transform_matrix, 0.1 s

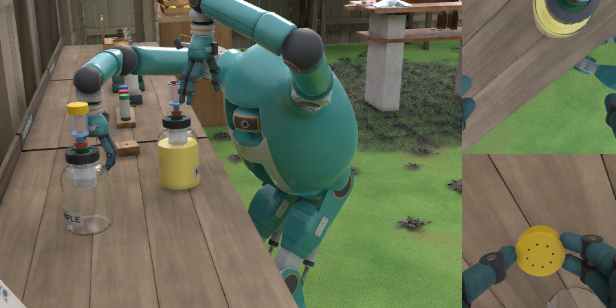R 615 -44 93, 0 0 -100, -63 77 0, 39, tips 0 -29 145, 12 27 146, -12 28 146. L 385 134 294, 2 -6 -100, -93 -37 1, 125, tips 0 72 146, 12 -70 147, -12 -70 147. Base. Camera 1230 1408 657, -56 -76 -33, -80 60 -2
right matrix: -0.775 -0.632 0.004 0.615 -0.632 0.775 -0.002 -0.044 -0.002 -0.004 -1.000 0.093; gripper: 0.039; thumb: 0.000 -0.029 0.145; index: 0.012 0.027 0.146; middle: -0.012 0.028 0.146
left matrix: 0.369 -0.929 0.015 0.385 -0.927 -0.370 -0.063 0.134 0.064 0.009 -0.998 0.294; gripper: 0.125; thumb: 0.000 0.072 0.146; index: 0.012 -0.070 0.147; middle: -0.012 -0.070 0.147
base: 0.000 0.000 0.000

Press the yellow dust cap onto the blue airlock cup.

right matrix: -0.775 -0.632 0.001 0.594 -0.632 0.775 -0.004 -0.016 0.001 -0.004 -1.000 0.132; gripper: 0.024; thumb: 0.000 -0.015 0.141; index: 0.012 0.017 0.144; middle: -0.012 0.017 0.144
left matrix: 0.450 -0.893 0.009 0.385 -0.892 -0.449 -0.046 0.181 0.045 0.013 -0.999 0.274; gripper: 0.126; thumb: 0.000 0.076 0.145; index: 0.012 -0.074 0.146; middle: -0.012 -0.074 0.146
